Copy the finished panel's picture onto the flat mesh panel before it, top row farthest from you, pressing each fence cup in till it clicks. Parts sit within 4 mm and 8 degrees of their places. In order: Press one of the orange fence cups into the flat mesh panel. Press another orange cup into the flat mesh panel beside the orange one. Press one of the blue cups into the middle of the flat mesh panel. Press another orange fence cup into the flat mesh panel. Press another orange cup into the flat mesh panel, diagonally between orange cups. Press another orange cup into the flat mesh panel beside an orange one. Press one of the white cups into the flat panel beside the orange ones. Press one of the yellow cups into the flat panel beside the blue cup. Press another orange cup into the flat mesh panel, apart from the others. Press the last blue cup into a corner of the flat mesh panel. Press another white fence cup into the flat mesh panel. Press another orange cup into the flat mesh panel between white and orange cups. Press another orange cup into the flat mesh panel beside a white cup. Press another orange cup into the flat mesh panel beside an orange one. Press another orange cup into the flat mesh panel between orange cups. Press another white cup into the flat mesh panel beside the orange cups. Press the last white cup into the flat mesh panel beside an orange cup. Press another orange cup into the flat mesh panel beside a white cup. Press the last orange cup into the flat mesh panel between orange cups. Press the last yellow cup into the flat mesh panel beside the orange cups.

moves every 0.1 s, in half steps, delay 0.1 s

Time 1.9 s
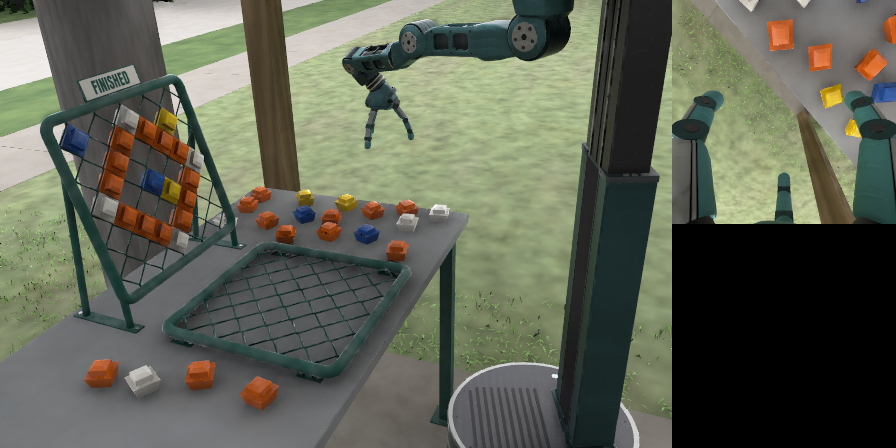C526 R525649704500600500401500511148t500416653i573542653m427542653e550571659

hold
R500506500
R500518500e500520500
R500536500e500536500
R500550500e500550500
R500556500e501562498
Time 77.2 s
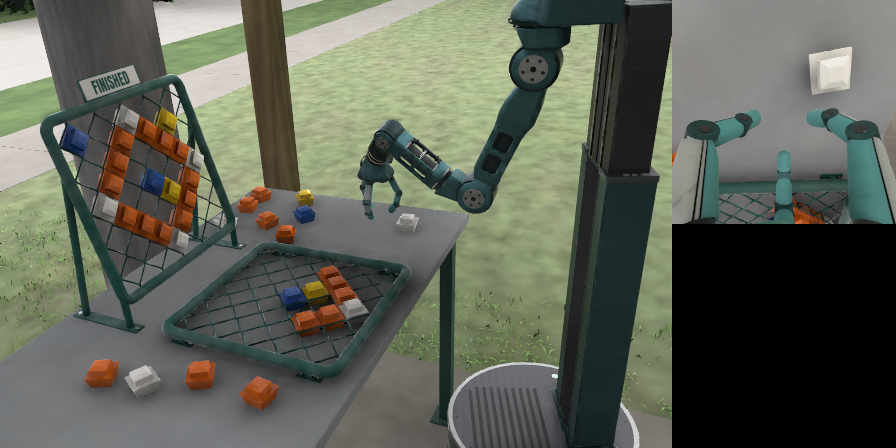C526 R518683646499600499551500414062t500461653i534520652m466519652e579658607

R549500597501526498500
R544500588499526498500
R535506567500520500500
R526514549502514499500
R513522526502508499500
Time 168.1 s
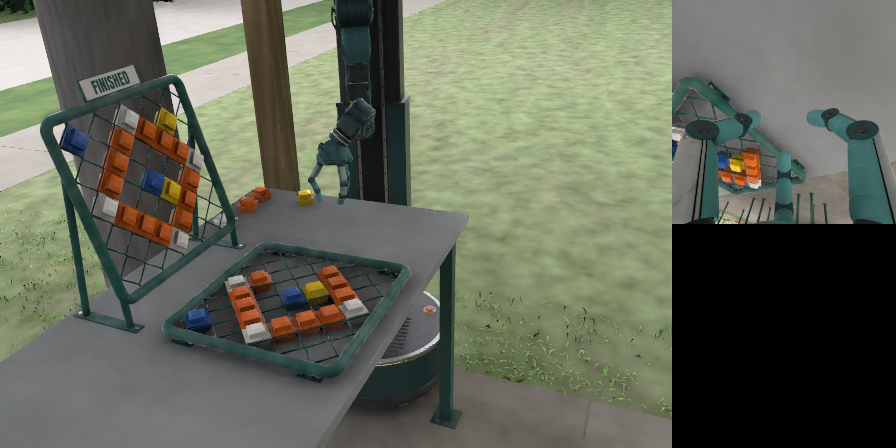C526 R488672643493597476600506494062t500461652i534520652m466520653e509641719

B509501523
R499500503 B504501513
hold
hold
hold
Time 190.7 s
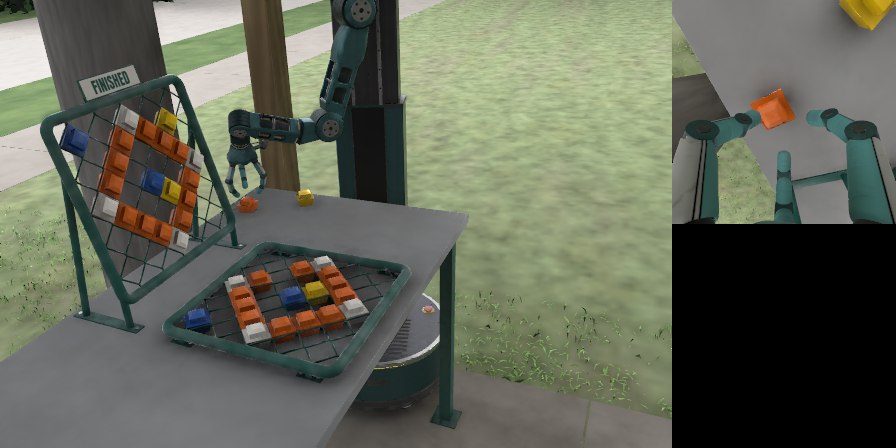C526 R416683697500600500528500404062t500461652i534519653m466520653e482636701

R496514508
hold
hold
hold
R499522498501498502500t500503500i497498500m502499500
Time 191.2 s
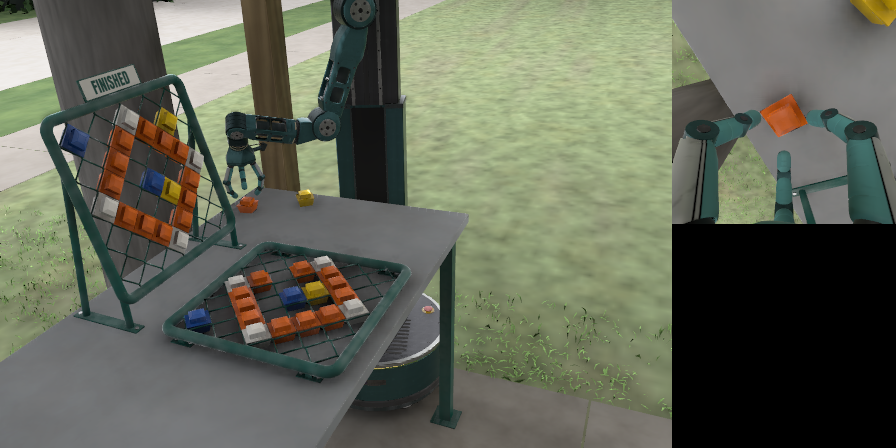C526 R414685700500600500523500403062t500461652i534519653m466520653e481636702

R499542498501496502500t500508500i492496500m507496500
R499544498t500512500i489494500m510494500
R497528499500498500500t500512500i489494500m511494500
Rt500502500i497498499m503498499
R500506500t500508497i487493495m511494496
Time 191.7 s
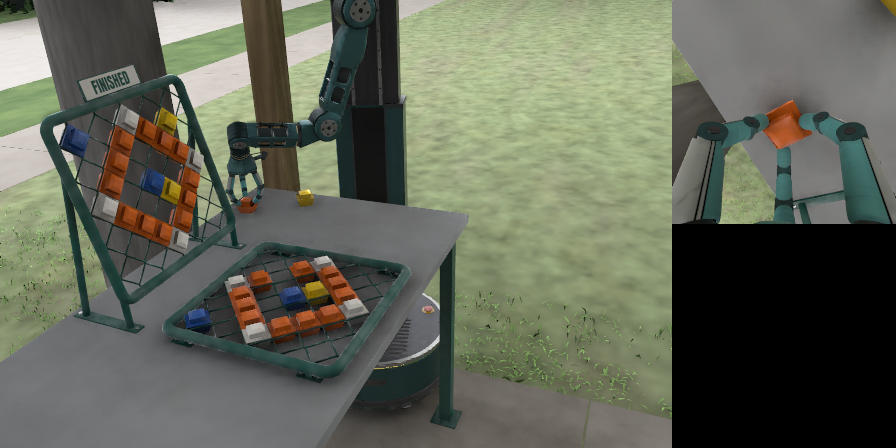C526 R414692700500600500526500403041t500472653i525515654m475514653e482636702

Rt500516493i478487488m520488490
R500500500t500521491i472484484m526485486
R501478502
R501452502
R502434499
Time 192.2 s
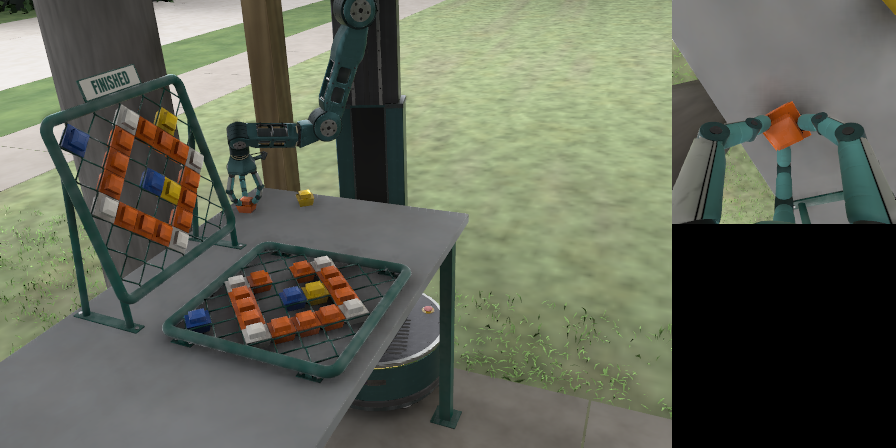C526 R414691700500600500526500403038t500473652i524514653m476514651e482636702

R504432492500496500500
R512450479500488500500
R520472466500480500500
R530490452499472498500
R534496440500466500500
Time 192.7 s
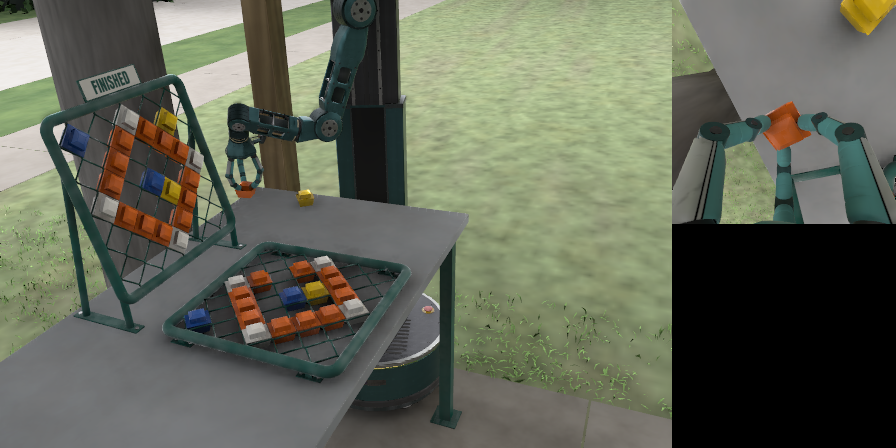C526 R417677695500600500535500406038t500473652i524514653m476514651e484637701

R539500434500464500500
R537500435500462500500
R537502435499462498500
R534500433499462498500
R532500432500462500500
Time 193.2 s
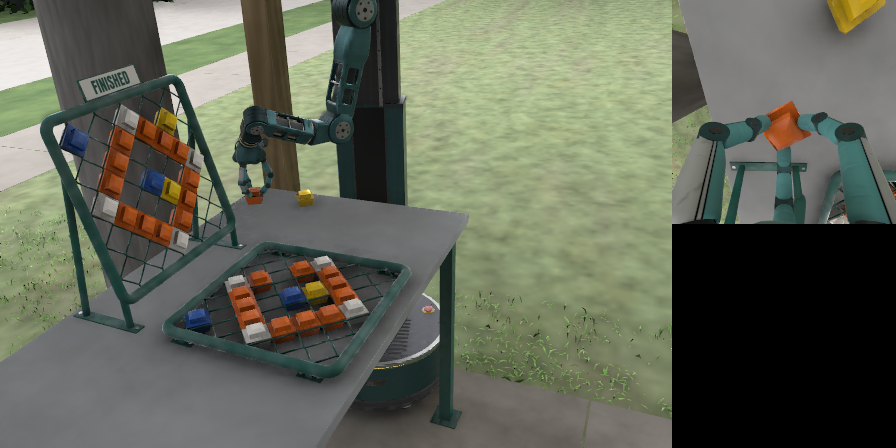C526 R426677679500600500561500421038t500473652i524514653m476514651e490638699

R532500432498462501500
R532500432498462501500
R530500433499462498500
R527500431499462498500
R527500430498464501500
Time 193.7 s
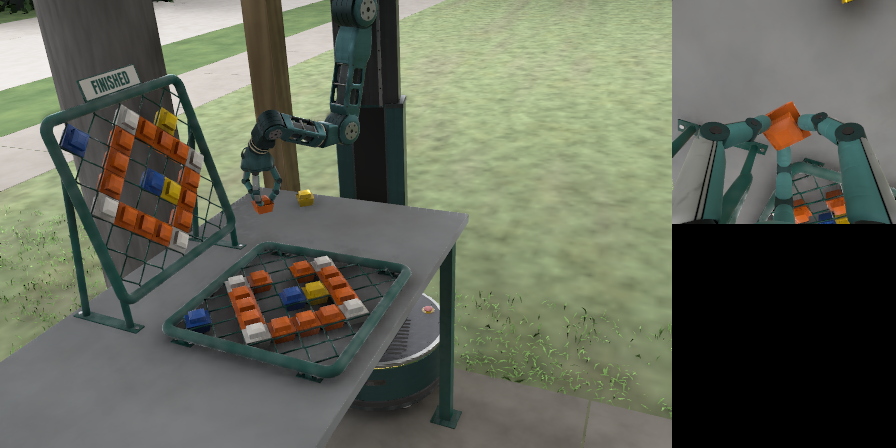C526 R435677660500600501586500449038t500473652i524514653m476514651e494638695

R527500430498462501500
R525500430500462500500i473484483m525487487
R525500430499462498500
R524500428499464498500
R522500429498462501500
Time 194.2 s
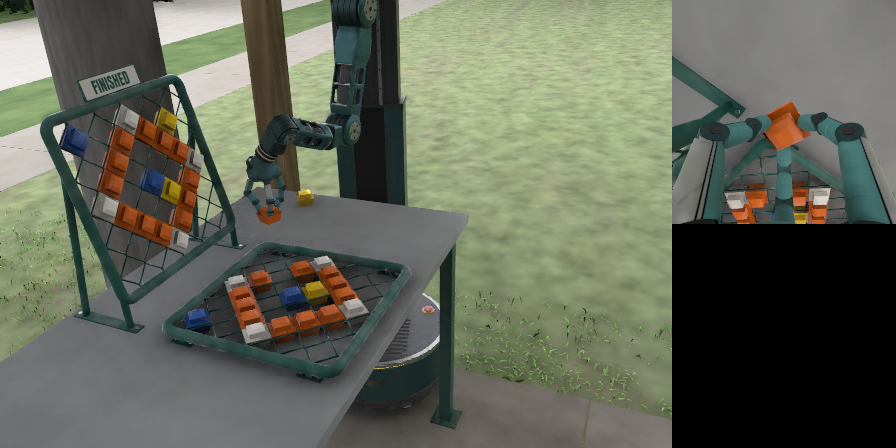C526 R441677642500600501598500481038t500473652i524514653m476514651e495637689

R520500430498462501500
R520500430498462501500
R520498428499462498500
R518498428499462498500
R515500427498464501500
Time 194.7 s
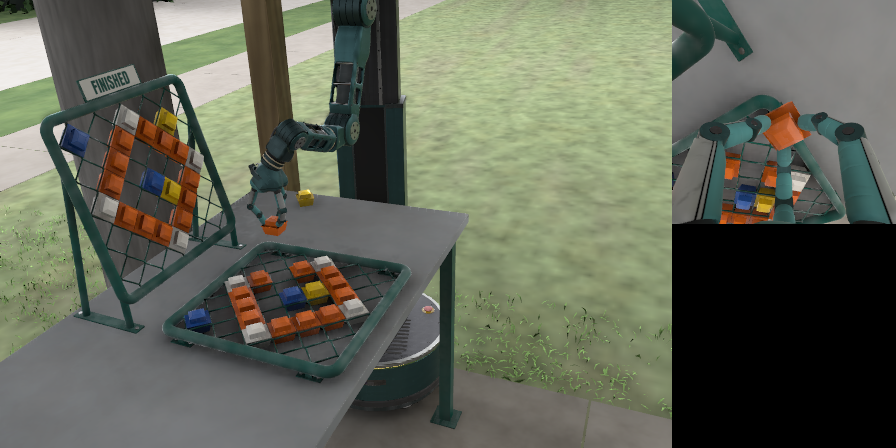C526 R447677623500600501599500516038t500473652i524514653m476514651e494634681

R515500427498464501500
R514500425498462501500
R514498425500462500500
R513500426500462500500
R511500427497462499500
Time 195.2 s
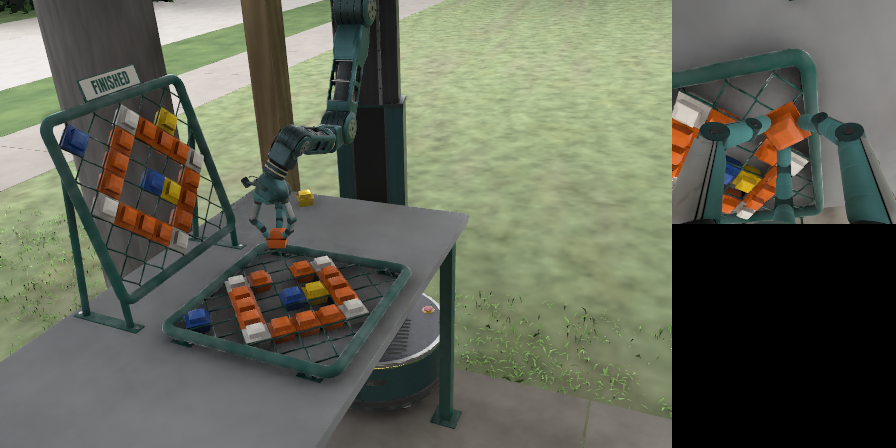C526 R450678606500600501589500545038t500473652i524514653m476514651e492630673

R511500427497462499500
R509498429498464501500i472483483m525487487
R508498436498468501500i472483483m525487487
R506504449498476501500i472483483m525487487
R502510463500482500500i473483483m525487488
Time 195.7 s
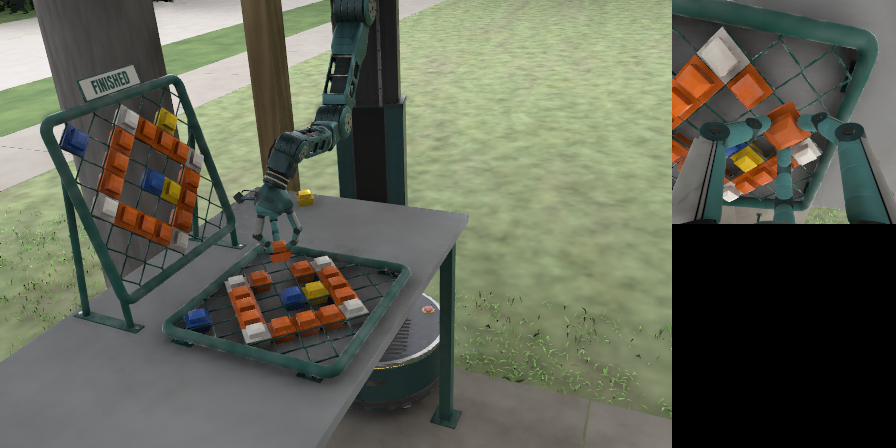C526 R453678587500600501570500571038t500473652i524514653m476514651e489622661

R502516480i472483483m525487488
R500516494497496499500i472483483m525487488
R501512502i472483483m525487488
Ri472483483m525487488
R500500500i472483483m525487488
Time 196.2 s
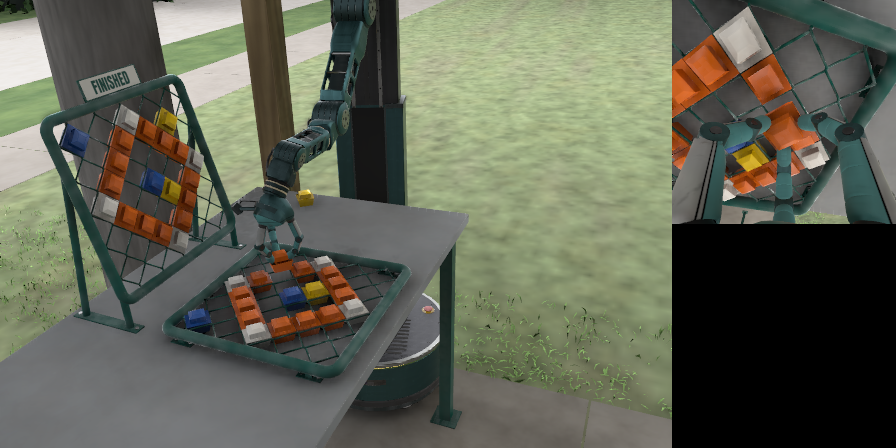C526 R453681582500600500564500577038t500473652i524514653m476514652e488619657

Ri472483483m525487488
R500504500i472483483m525487488
R498522501i472483483m525487488
R497540503i472483483m525487488
R497550503i472483483m525487488
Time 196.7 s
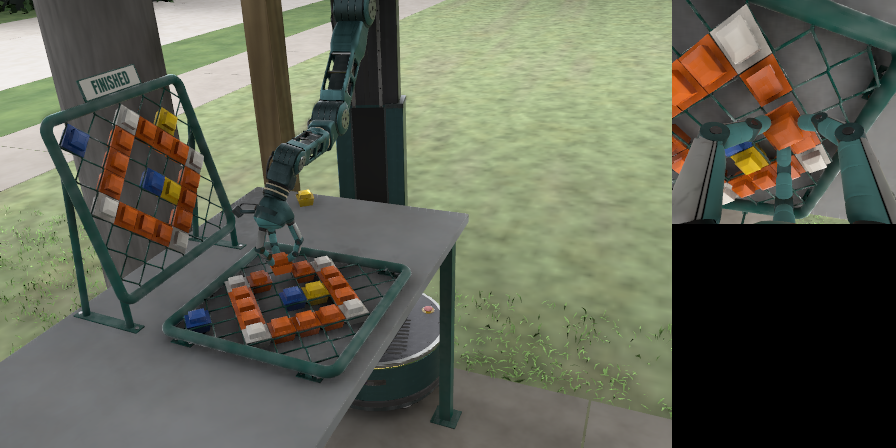C526 R453684582500600500564500577038t500473652i524514653m476514652e488619657

R498548501i472483483m525488488
R499548498i472483483m525488488
R501546497t500519492i472483483m525488488
R501538497i473484484m525486486
R501540497
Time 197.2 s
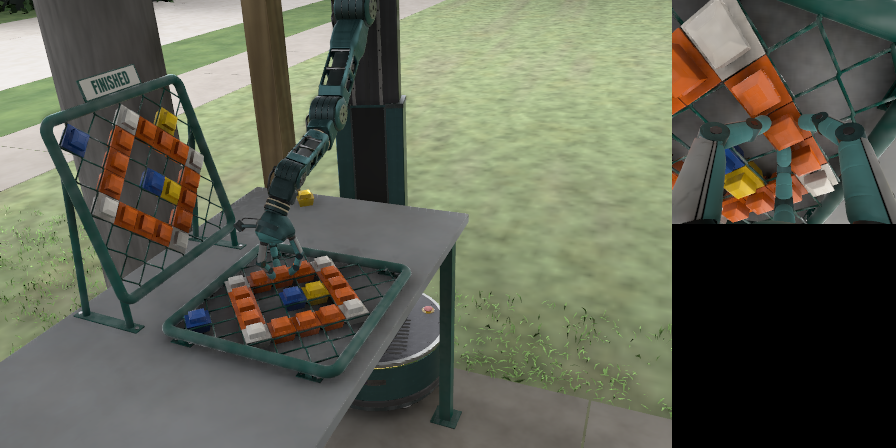C526 R453693583500600499564501577038t500474651i525514652m476514651e486614653

R501520497
R502498499
R496512489
hold
hold
